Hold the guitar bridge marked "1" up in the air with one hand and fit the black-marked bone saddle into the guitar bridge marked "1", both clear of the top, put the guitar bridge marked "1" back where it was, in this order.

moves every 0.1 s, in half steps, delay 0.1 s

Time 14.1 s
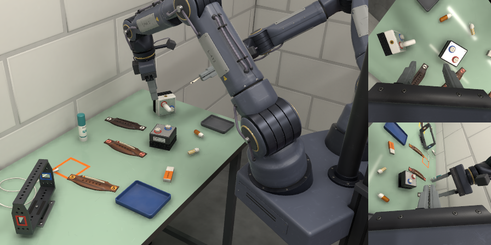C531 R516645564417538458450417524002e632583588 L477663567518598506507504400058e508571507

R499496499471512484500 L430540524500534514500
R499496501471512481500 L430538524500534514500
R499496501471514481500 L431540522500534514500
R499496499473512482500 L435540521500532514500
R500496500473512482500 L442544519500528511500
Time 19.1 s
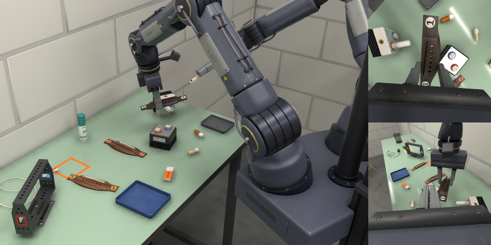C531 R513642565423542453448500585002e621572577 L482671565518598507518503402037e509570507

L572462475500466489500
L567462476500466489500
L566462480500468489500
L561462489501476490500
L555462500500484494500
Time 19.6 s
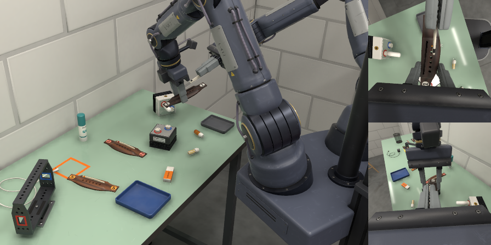C531 R513642565423542452448500585002e621572577 L502660558526596515551500414037e517559495

L545464511500492497500
L538468515
L527474512
L519480510
L513486507
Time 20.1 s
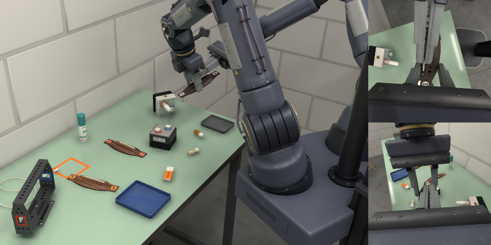C531 R513642565423542453448500585002e621572577 L512652561527595516555499417037e523554491

L507490504
hold
L501498499
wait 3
R501500499
R503502497501502499500
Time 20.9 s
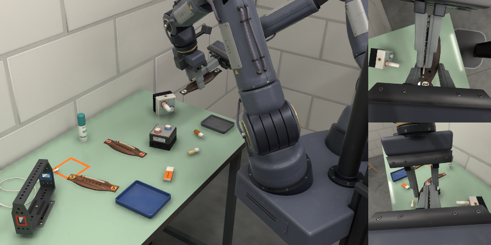C531 R513642565423542453448500585002e621572577 L513651562527595516555499416037e523554490

R503502497
R504502499
R503504500
R501504499
hold
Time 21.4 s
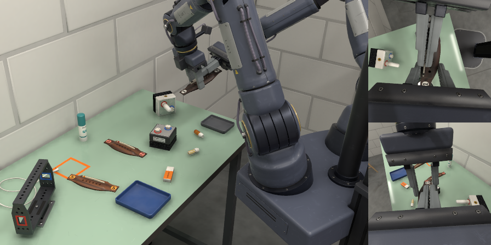C531 R513643565422543453449500586002e621572577 L513651562527595516555499416037e523554490

R500502497
hold
R500502497499500501500
hold
R501502499499500504500 L503496500
R501502499499500504500
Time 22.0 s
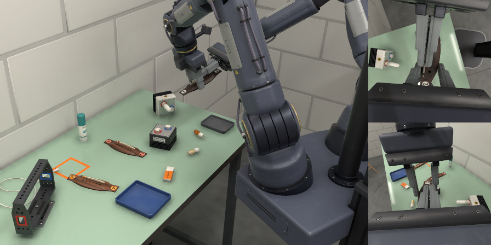C531 R513644565422541453448500586002e621573578 L513651562527595516555499416037e523554490

R503504500497500503500
R504504499
R504506499
R503508500
R503508500
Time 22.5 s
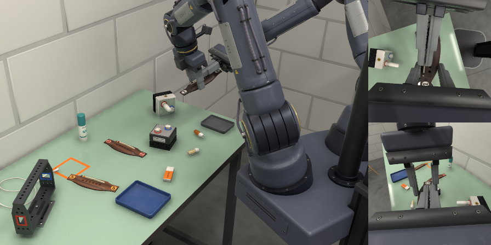C531 R514644565421539452448501586002e622575580 L513651562527595516555498416037e523554491

R503508500
hold
hold
R501502499500500500500
R500498497
R500496497
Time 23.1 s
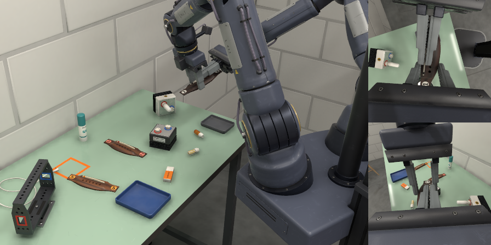C531 R514645566421538452448501586002e622575580 L513651562526595516555498416037e523554491

R500496497
hold
hold
R500498497501500501514
hold
hold
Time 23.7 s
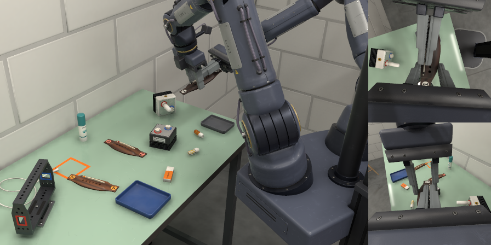C531 R514644566421539452448500586002e622575580 L513651562527595516555499416037e523554490

hold
hold
hold
R503496500 L500502497
R506490500 L499508496
R513482504 L493516493
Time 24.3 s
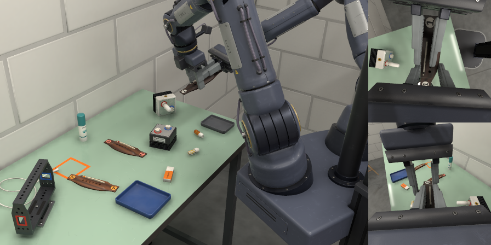C531 R514644565421539452448500586016e622575580 L513651562527595516555499416037e523554490

R523472511 L483524486
R531464519 L469530484500502500500
R539458523 L454534484500508503500
R543460525 L445536491500516506500
R543464522 L438536504500524508500
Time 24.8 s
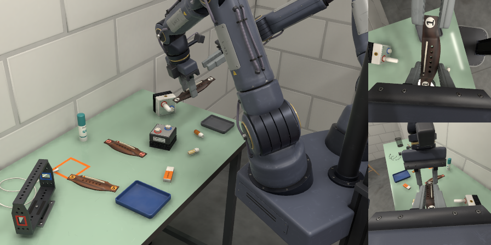C531 R520636569421538452449500586016e628570576 L506658559527595515553499415037e520557493

R533470518 L434534514500530511500
R521480512 L430534521500534511500
R511490505 L428536522500534511500
L431536522500534511500
L431534522500536511500
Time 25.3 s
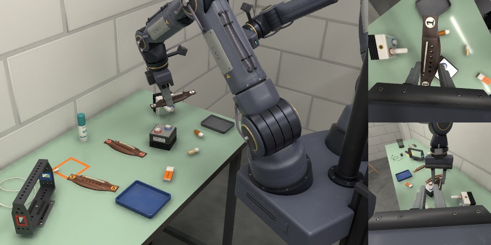C531 R527630574421539452448500586016e634566573 L488668563522597508527502404037e511567504

L430534524502536513500
L430534524502536513500
R503498497 L430534524499536513500
L431534522499534513500
L431534522502534513500
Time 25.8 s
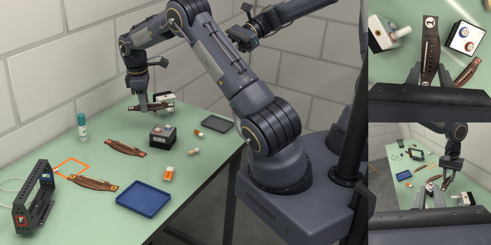C531 R527630574421539452448500586016e634566573 L469678570513599502493503400037e503581514

L430536524502536513500
L433536524500534511500
L444538521500528508500
R501498499 L458544515500522508500
L476544507500514506500
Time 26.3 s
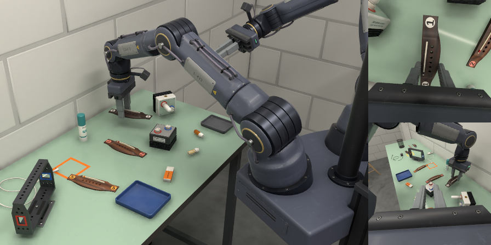C531 R528630574421539452448500586016e634566573 L451688577504600499463501407037e496600521

L492536503
L497528500
L500514500501500501500
L501506499
L503500497
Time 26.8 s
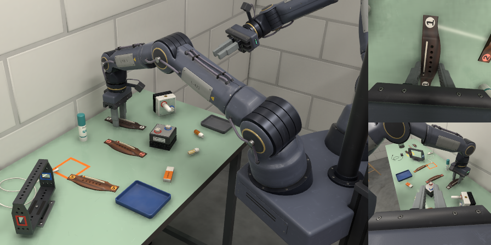C531 R527630574421539452448500586016e634566573 L447697578501600499457500410037e494608523

hold
hold
L501500499500500500519
hold
hold
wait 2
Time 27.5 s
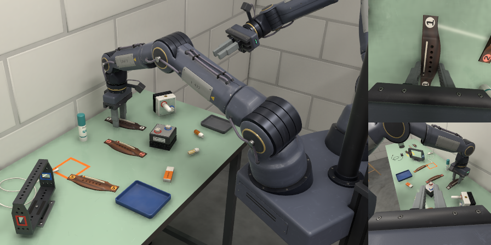C531 R528630574421539452448500586016e634566573 L447697578501600500457500410037e494608523

hold
L504496499
L504484499
L501466499
L501440499
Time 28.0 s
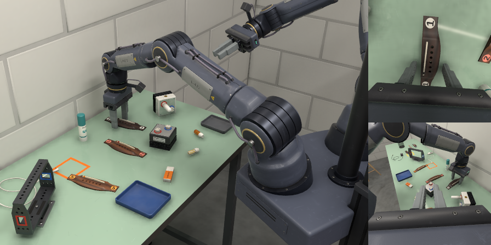C531 R527630574421539452448500586016e634566573 L447696578501600500457500410056e495607523

L501420499
L503412497
L501412499
L501428499
L501448499
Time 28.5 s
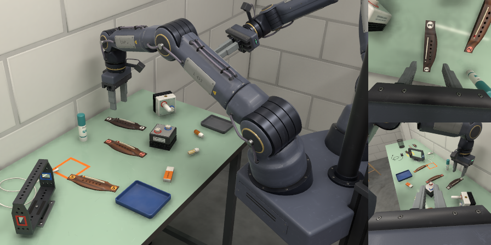C531 R528630574421538452448500586016e634566573 L447677578501600500457500410056e497597521

L503472497
hold
hold
L501500499
hold
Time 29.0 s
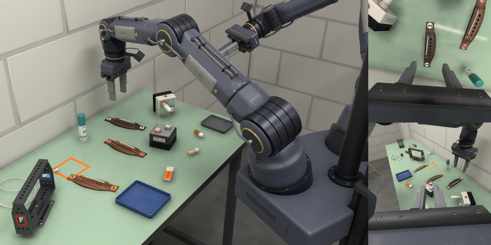C531 R527630574421539452448500586016e634566573 L447670578501600500457500410056e497595520

hold
hold
hold
hold
hold
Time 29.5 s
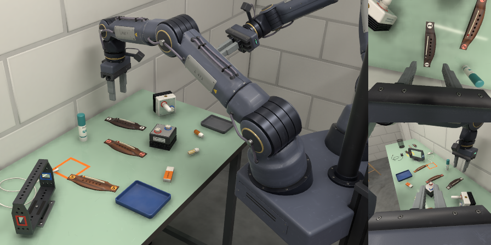C531 R527630574421539452448500586016e634566573 L447670578501600500457500410056e497595520

hold
hold
hold
hold
hold
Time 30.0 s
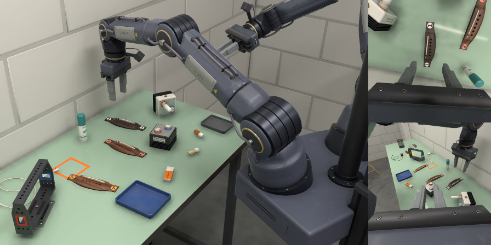C531 R527630574421539452448500586016e634566573 L447670578501600500457500410056e497595520

done
